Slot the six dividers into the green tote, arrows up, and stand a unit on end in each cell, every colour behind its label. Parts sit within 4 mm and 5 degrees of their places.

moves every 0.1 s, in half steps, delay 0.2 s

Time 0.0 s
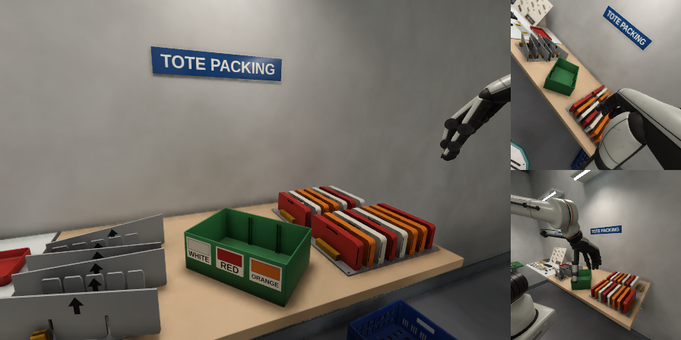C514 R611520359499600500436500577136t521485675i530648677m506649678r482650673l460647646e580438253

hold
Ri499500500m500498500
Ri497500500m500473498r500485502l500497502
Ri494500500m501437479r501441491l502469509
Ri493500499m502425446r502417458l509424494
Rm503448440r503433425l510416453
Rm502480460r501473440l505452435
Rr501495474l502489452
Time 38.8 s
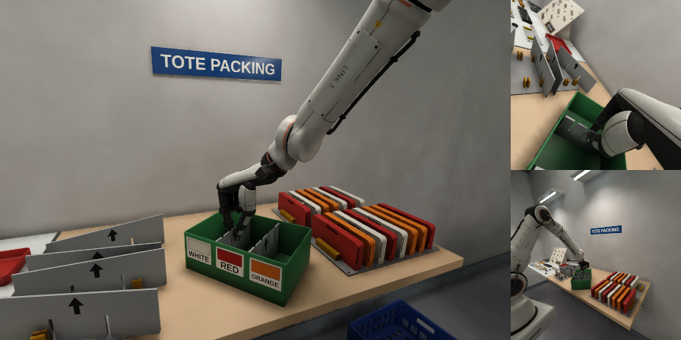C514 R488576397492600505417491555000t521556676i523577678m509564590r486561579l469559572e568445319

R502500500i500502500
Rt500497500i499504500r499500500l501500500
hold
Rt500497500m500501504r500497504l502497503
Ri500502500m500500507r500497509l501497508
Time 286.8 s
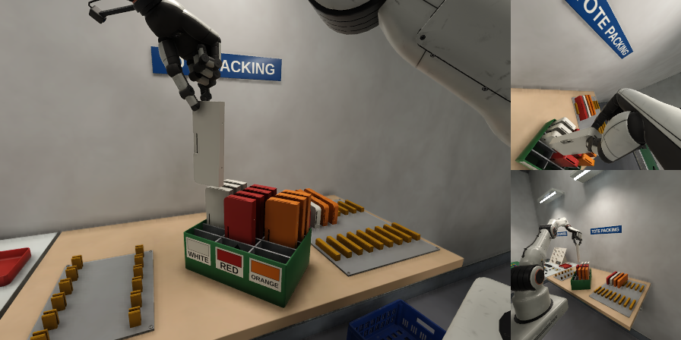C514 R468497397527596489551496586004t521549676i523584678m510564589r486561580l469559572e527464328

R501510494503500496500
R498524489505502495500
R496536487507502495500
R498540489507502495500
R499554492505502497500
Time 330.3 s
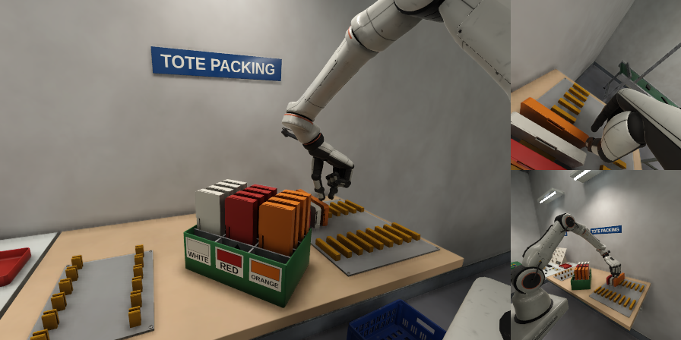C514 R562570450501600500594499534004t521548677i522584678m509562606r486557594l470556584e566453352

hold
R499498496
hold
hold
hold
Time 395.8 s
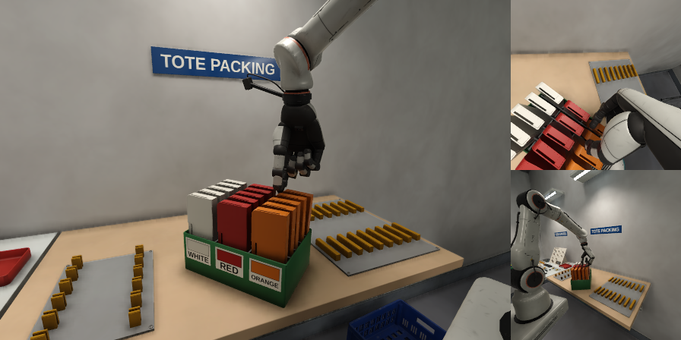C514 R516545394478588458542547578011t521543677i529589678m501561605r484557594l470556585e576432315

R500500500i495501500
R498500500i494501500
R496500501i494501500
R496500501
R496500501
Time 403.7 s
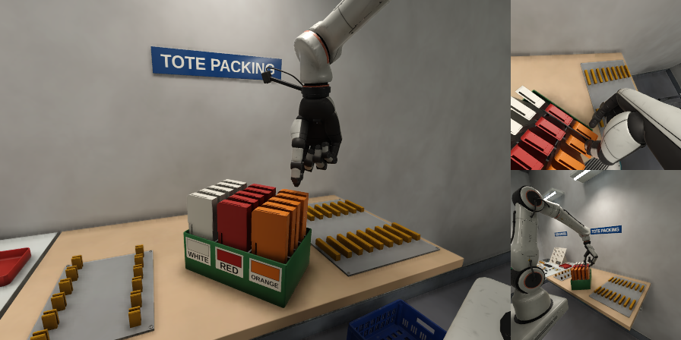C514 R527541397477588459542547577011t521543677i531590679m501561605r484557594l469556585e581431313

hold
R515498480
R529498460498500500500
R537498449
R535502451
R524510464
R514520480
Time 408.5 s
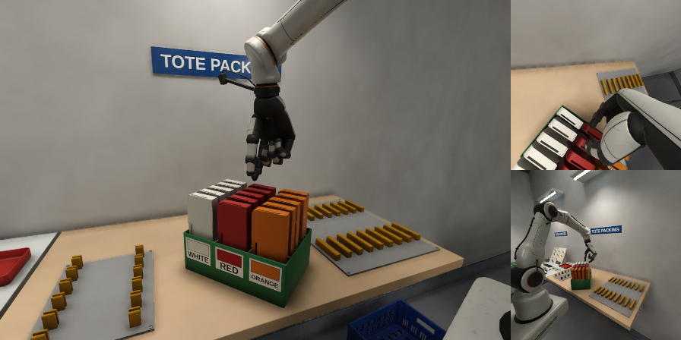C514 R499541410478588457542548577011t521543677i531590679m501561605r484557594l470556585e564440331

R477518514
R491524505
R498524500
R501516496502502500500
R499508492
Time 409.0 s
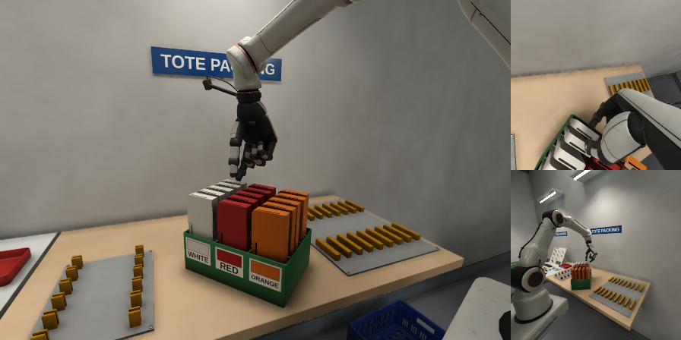C514 R489545417478588457542548577011t521543677i531590679m501561605r484557594l470556585e557447338

R497502491
R497498491
R499496492
R499496492
R497498493
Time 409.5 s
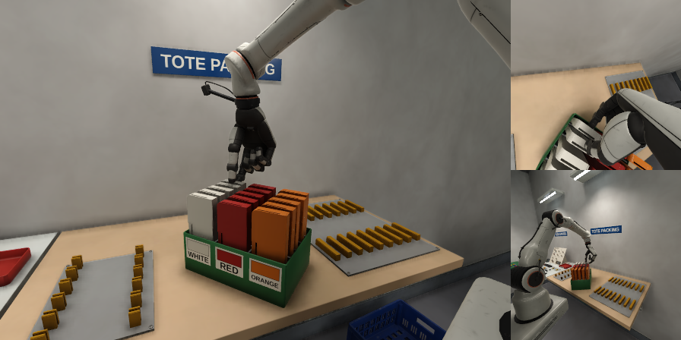C514 R488547415478588458543548577011t521543677i531590679m501561605r484557594l470556585e556447338

R497498493
hold
Ri498499500
R504498501i499499500
R505498505
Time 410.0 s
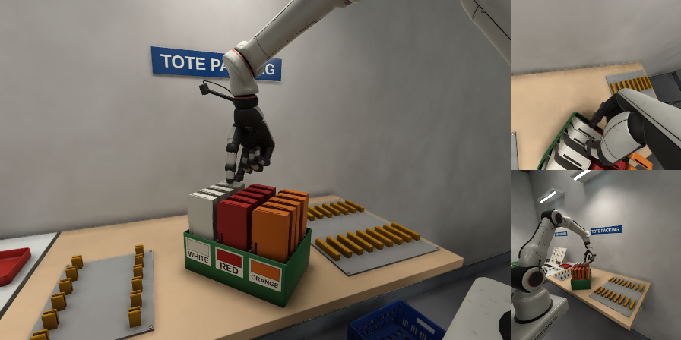C514 R487547414478588458543547577011t521543677i531590679m501561605r484557594l470556585e556446337

R507500507
R507500507
R507498507
R507496507
R507498507
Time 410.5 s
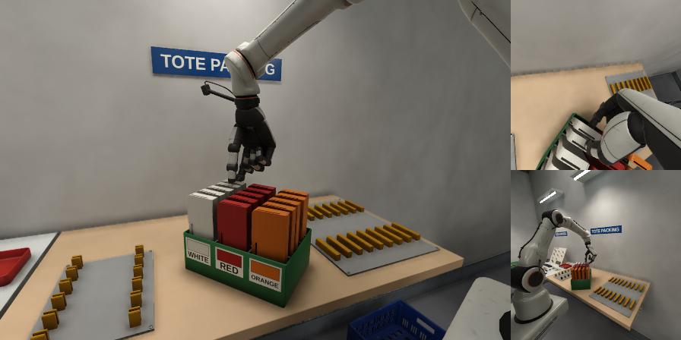C514 R488547415478588458543548577012t521543677i531591679m501561605r484557594l470556585e556447338

R505496507
R503486505
R504474501
R504470501
R504472501
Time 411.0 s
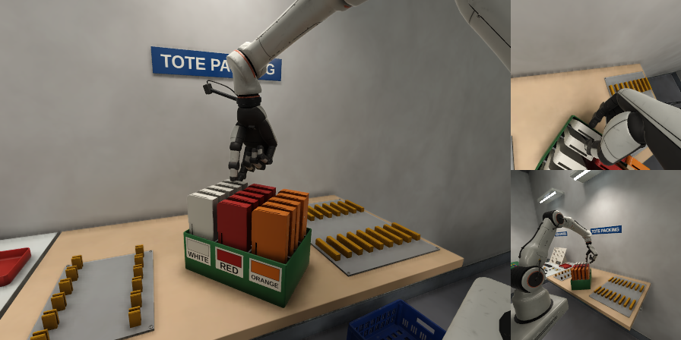C514 R489546417478588458542548577012t521543677i531591679m501561605r484557594l470556585e557447338

R502482500
hold
hold
hold
hold
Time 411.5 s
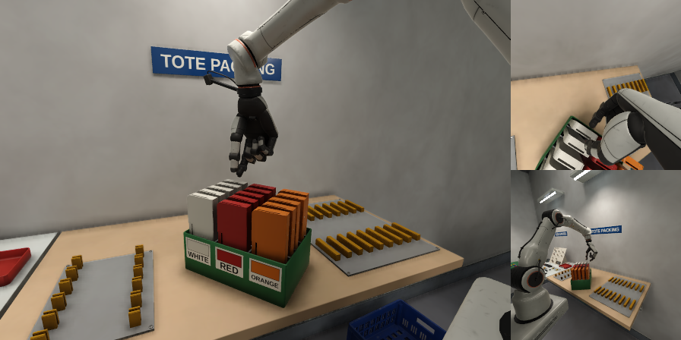C514 R489541418478588458543547577012t521543677i531591679m501561605r484557594l470556585e557446338

R484496489
R463494480
R448494471
R446494471502498500500
R450494473
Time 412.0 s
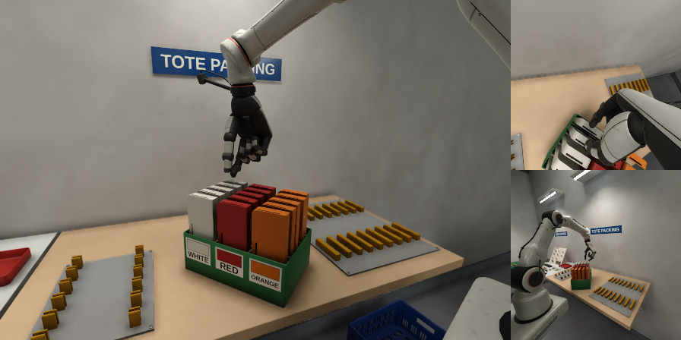C514 R484540415478588458543548577012t521543677i531591679m501561605r484557594l470556585e556447337

R457496477500500502500
R472508483
R489516492
R499520496
R502518498
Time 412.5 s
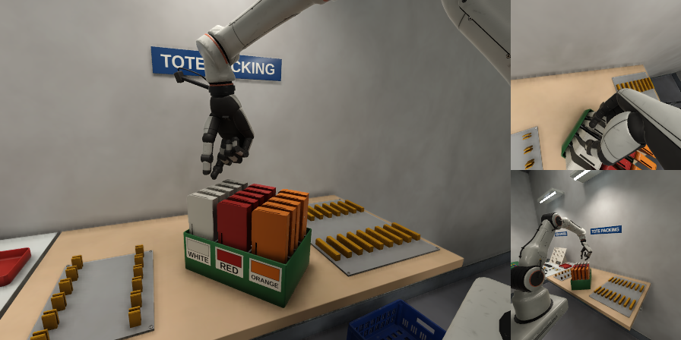C514 R472541409478588459542547578012t521543677i531591679m501561605r484557594l470556585e550449336

R502512498
R504508499
R509502495
R513496494
R511494496
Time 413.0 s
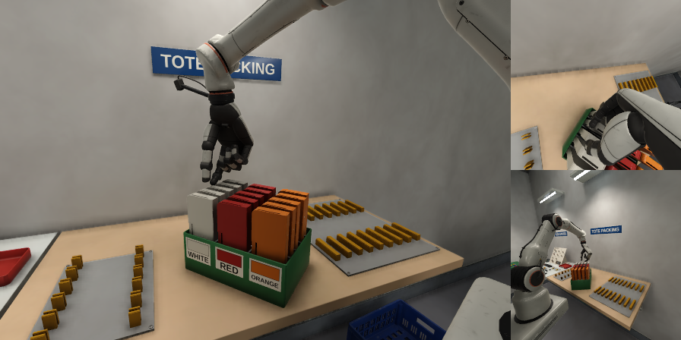C514 R472545409477588458542547577011t521543677i531590679m501561605r484557594l470556585e549450337

R507494497
R505496497i498499500
R505496497i497499499
hold
Ri497498499
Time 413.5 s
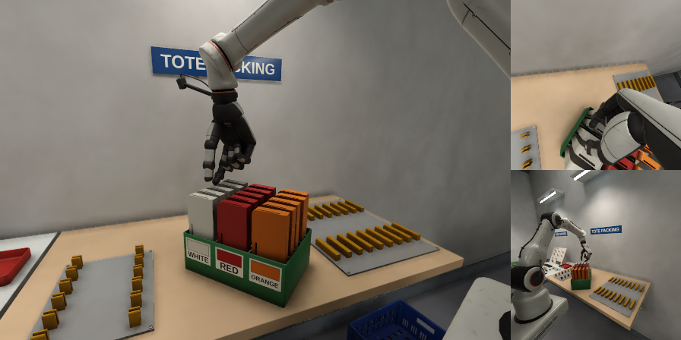C514 R474544408477588458542547578011t521543677i531591679m501561605r484557594l470556585e551448336

R500498500i496498500
R497498504
R495498503i498499500
R495498503i501499500
R496498501i502499500
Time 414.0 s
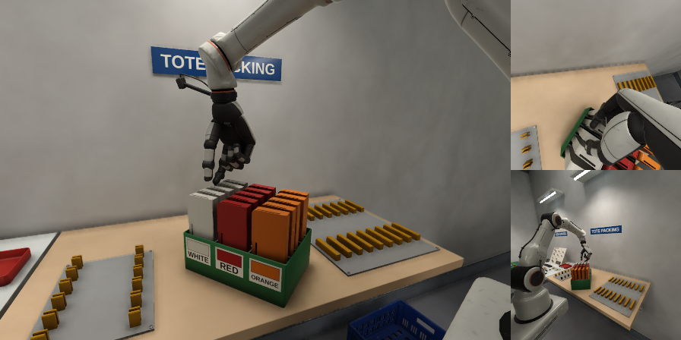C514 R473544408477588458542547577011t521543677i529590679m501561604r484557594l470556585e551449336

R496496501
R498488502
R502480500
R502478500
R502480500
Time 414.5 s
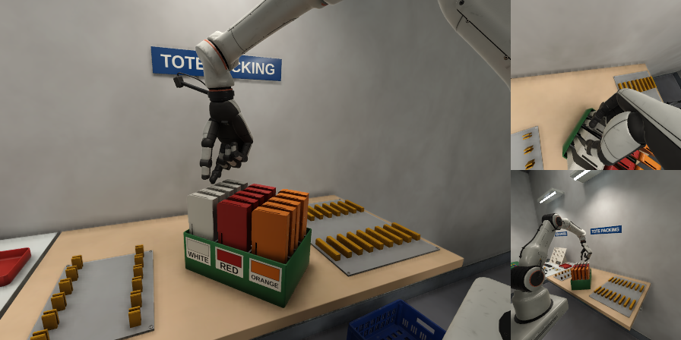C514 R472543409477588458542547577011t521543677i531590679m501561605r484557594l470556585e549450337

R502488498
hold
hold
hold
R504474499t500493500i499506500
R509450497t500487500i498512499
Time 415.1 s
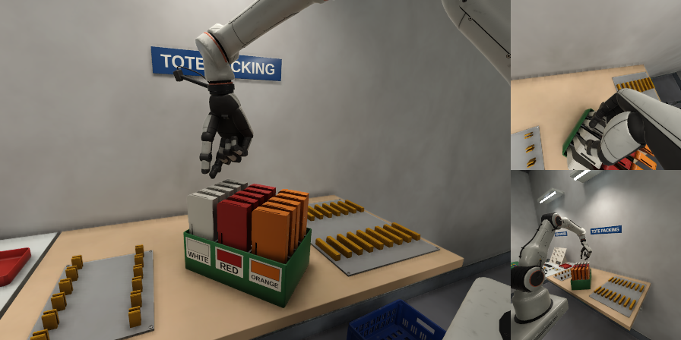C514 R472540409477588458542547577011t521543677i531590679m501561605r484557594l470556585e550449336

R524442490t500484500i501515500
R539452482502500498500i501511500
R561468474505500497500
R581482465505498497500t500499500
R592488461505498497500i498500500
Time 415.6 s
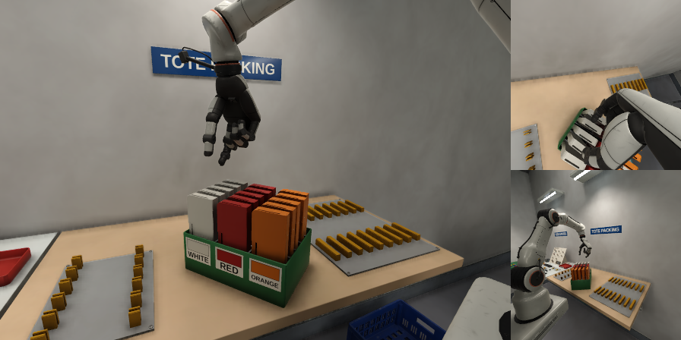C514 R478528406478589460542546578036t521526677i532607679m501562605r484557594l470556585e554445332

R594490461505500497500i497500500
R596492459505500495500
R596492459505500495500i498499500
R596490459505500495500i498499500
R596490459505500495500r499500499
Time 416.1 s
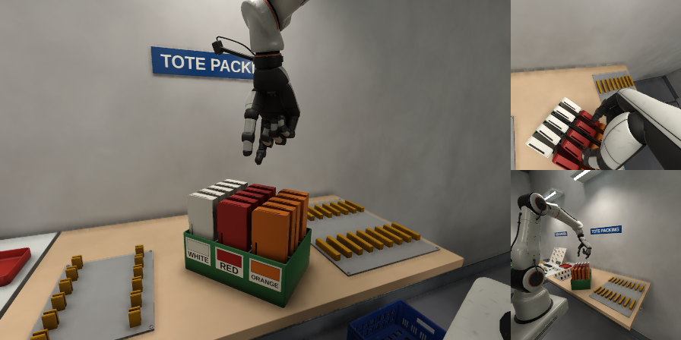C514 R503526396480591465543541581037t521526677i530608679m501562605r484557594l470556585e572433316

R596490459505500493500
R596490459505500493500
R594490459505500495500l501500500
R587492462503500494500
R572494469503500494500i498499500
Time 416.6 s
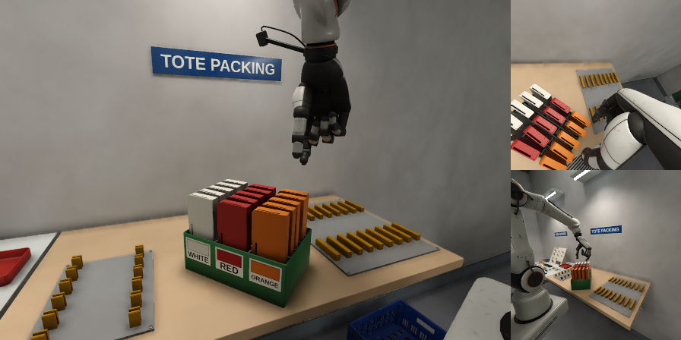C514 R529524385482594470544535583037t521526677i529608679m501561605r484557594l469556585e590429296

R550496480
R526496490
R508498499499500496500m500501501
hold
hold
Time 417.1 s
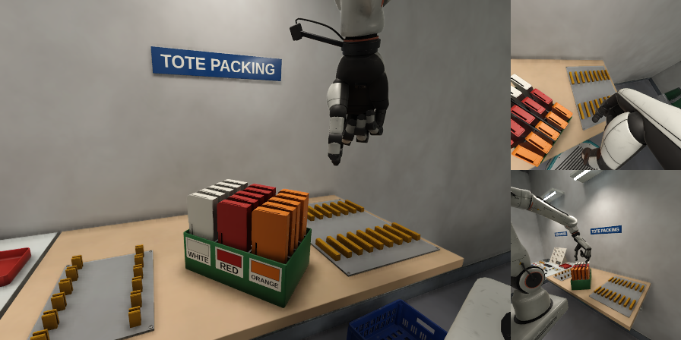C514 R544523379484595473545532583038t521526677i529609679m501561605r484557594l469556585e599430282

hold
hold
hold
hold
R500500500i498498500
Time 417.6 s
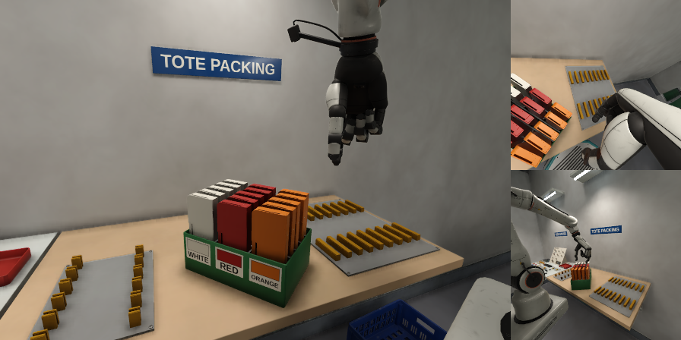C514 R543523379485595472545532583038t521526677i529609679m501561605r484557594l469556585e598430283

hold
hold
hold
hold
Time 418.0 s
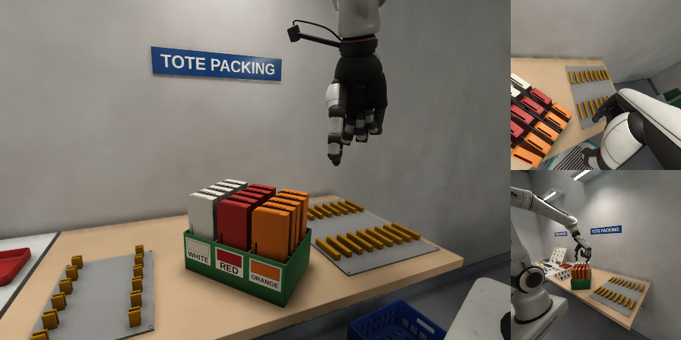C514 R543523379485595472545532583038t521526677i528609679m501561605r484557594l469556585e598430283

hold
hold
Rm501501501
hold
Ri498498500
hold
hold
hold
hold
hold
hold
Ri498497500
hold
Rm501501501
Ri498497499
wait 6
Ri498498500
Rm501501501
hold
Ri498497500
hold
Ri498497500
done
